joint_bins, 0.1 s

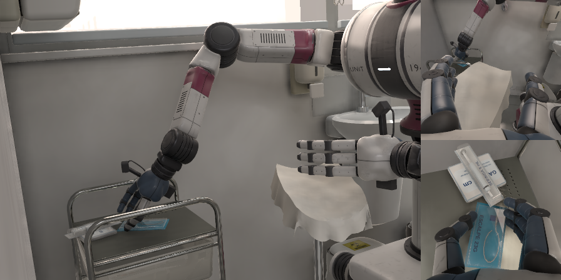R joints 122 26 27 82 55 40 11, 759 -355 709, 55 -33 -77, -28 -94 21, 48, tips 0 -35 145, 23 32 147, 0 32 147, -23 35 147. L joints 120 63 42 128 39 -32 -69, 446 71 899, 9 -99 -7, -99 -8 -6, 126, tips 0 76 145, 23 -74 147, 0 -74 147, -23 -74 147. Torso joints 110. Camera 998 716 1092, -41 -90 -18, -90 42 -8

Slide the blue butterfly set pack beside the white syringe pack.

129 128 128 129 128 128 128 96 128 128 128 128 128 128 128 128 128 128 129 128 128 128 128 128 128 128 128 255 128 128 128 128 128 128 128 128 128 128 128 128 128
